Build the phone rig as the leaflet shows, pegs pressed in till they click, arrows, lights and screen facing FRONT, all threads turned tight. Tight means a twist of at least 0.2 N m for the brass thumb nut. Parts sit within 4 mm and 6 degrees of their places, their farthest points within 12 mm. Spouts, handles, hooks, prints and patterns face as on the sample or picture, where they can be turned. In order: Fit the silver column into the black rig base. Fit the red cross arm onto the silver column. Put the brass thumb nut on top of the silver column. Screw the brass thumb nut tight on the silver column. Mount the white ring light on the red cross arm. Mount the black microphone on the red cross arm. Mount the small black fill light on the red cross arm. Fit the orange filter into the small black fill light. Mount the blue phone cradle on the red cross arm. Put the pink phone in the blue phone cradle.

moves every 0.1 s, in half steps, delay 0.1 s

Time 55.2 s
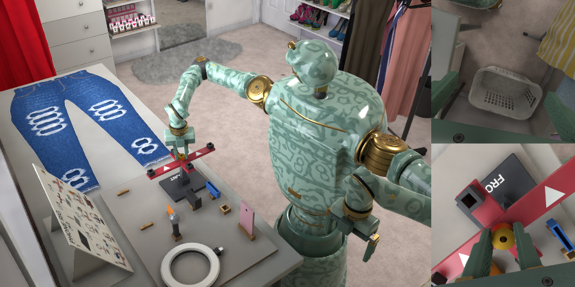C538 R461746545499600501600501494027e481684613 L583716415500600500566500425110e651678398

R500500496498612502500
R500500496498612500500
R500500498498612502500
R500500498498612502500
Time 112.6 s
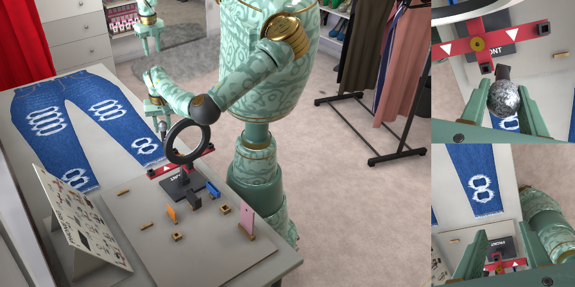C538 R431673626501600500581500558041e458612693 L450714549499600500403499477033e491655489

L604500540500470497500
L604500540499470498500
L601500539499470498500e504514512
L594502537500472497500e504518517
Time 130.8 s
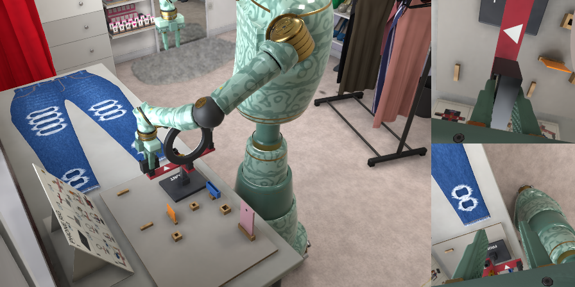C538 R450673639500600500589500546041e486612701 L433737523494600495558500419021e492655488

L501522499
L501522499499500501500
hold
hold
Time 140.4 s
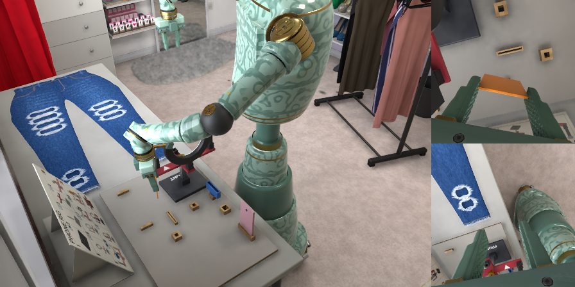C538 R450673639501600500589500546041e486612701 L440733500513599501508500400058e497652477

L472442505500538500500
L472440505500538500500
L470442506500536500500
L471444508500536500500
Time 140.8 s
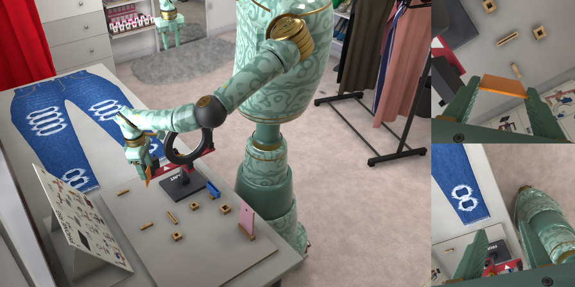C538 R450673639501600500589500546041e486612701 L434721501513599498480500402058e493647478

L477450513500536500500
L482456519500536500500
L488464528500536500500
L493474537500536500500
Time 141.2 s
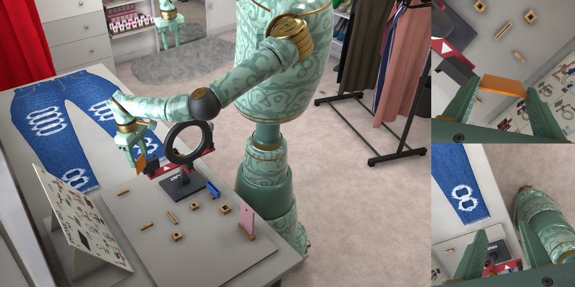C538 R450673639501600500589500546041e486612701 L430711505512599494454500411058e489643481

L500482547500536500500
L506490553500536500500
L510494560500536500500
L511498561500536500500
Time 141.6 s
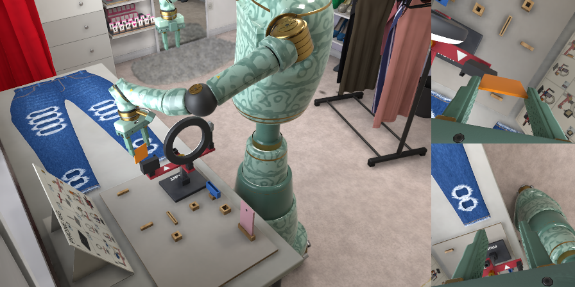C538 R450673639501600500589500546041e486612701 L431709518509599491429500429058e487643485

L510500557500532500500
L509506547501526499500
L506522527501516499500
L503536509
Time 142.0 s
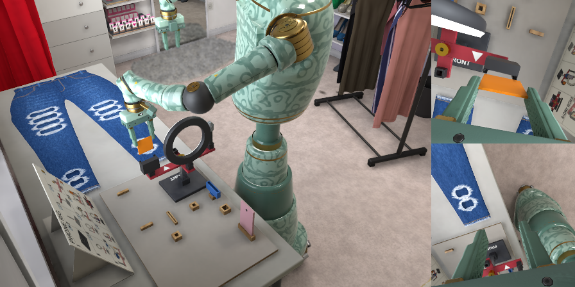C538 R450673639501600500589500546041e486612701 L432711526508599489419501442058e485645490

L501526499
L501508499
hold
hold
hold
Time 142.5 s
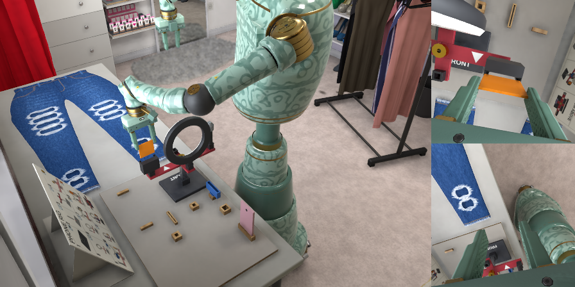C538 R450673639501600500589500546041e486612701 L432714526508599490419501442058e486646491

L500508500499500501500
L499518499
L500518500500502503500
L501514501
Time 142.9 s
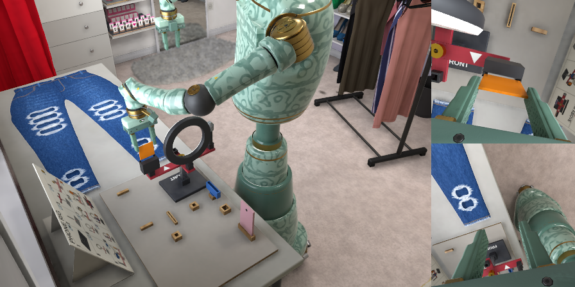C538 R450673639501600500589500546041e486612701 L432717526507599489418499442058e486648492

L500514500
L500512500
L500506500
hold
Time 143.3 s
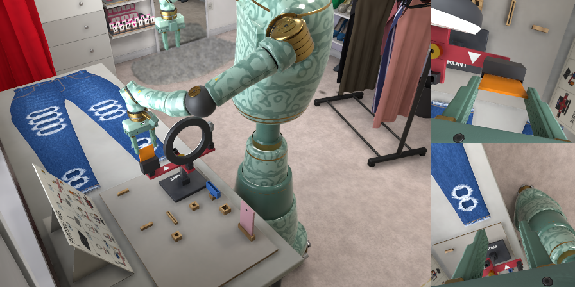C538 R450673639501600500589500546041e486612701 L432720526507599489418499442058e487649492

L501500499
hold
L501502501
L501512501
L500524500
L501530499
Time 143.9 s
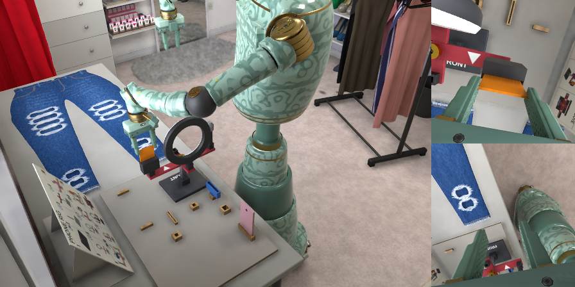C538 R450673639501600500589500546041e486612701 L432722526507599489418499443058e487650494

L503530500
L500524500
L500518500
L501510499
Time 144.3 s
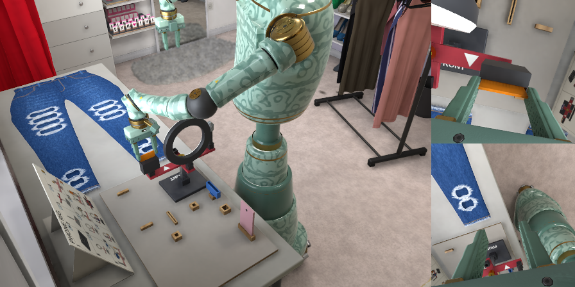C538 R450673639501600500589500546041e486612701 L432728526507599489418499442058e487653496

hold
hold
hold
L500500500
L500502500
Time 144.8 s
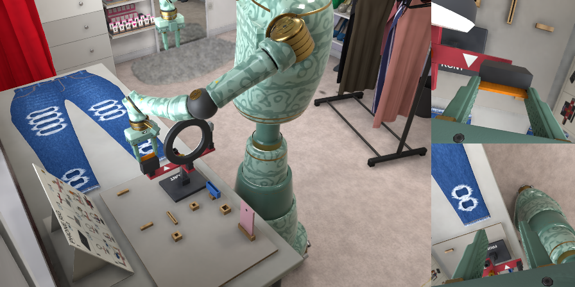C538 R450673639501600500589500546041e486612701 L432729526506599489418499442058e488653496

hold
hold
L503502500500500500516
hold
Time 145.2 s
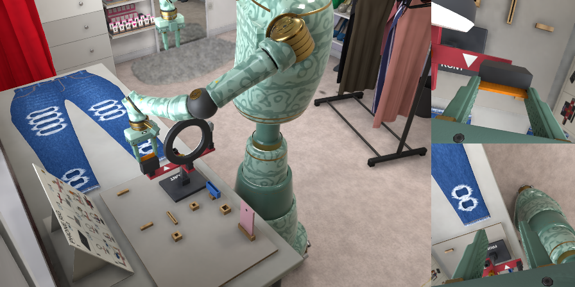C538 R450673639501600500589500546041e486612701 L432729526507599489418499443074e488653496

hold
hold
hold
hold
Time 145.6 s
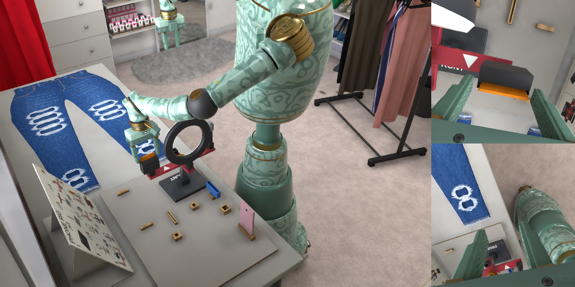C538 R450673639501600500589500546041e486612701 L432729526507599489418499443074e488653496

hold
hold
L499468499e492480486
L497440491500500500495
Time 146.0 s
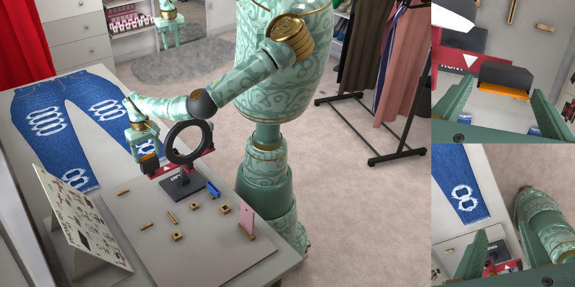C538 R450673639501600500589500546041e486612701 L432727526507599489418499443074e487652495

L494440464503500503500
L496458435507500504496
L514476416510500505500
L536494413510500505497
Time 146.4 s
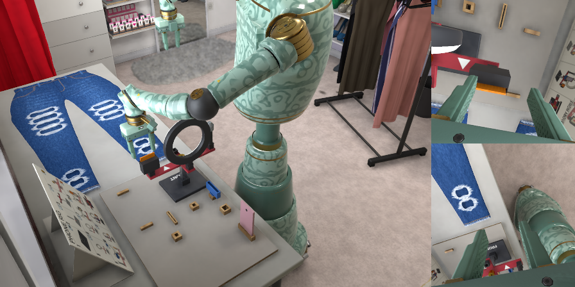C538 R450673639501600500589500546041e486612701 L432717514504600493418499443065e491647481

L555504418507500504500
L567508428506500503497
L579522453506500503500
L585536480506500503496
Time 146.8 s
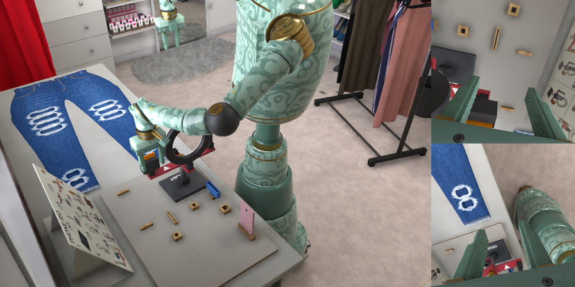C538 R450673639501600500589500546041e486612701 L446719500500600498418499443059e506648464

L586548507506500503500
L581552528506500503497
L577556540506502503500
L574558549507502504496
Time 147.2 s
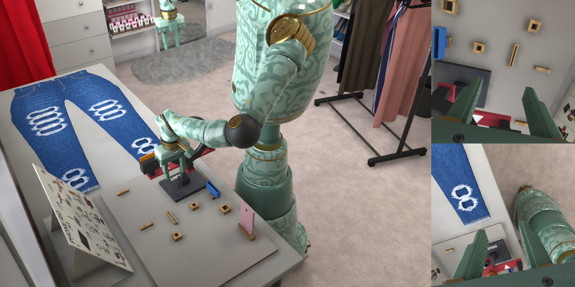C538 R450673639501600500589500546041e486612701 L463731504497600502418499443052e517653458

L572558550508500503500
L571558549508500503496
L571556549507500504500
L572558550507500504497
